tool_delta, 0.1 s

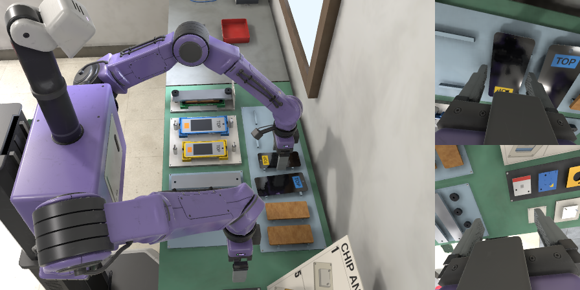R 42 877 425, 0 100 1, 6 1 -100, 94. L 198 1029 843, 0 100 0, 6 0 -100, 72. Base. Camera 1879, 0 76 66, 100 0 0

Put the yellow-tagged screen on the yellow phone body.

R500500500 L501500506500500500500 B500500500
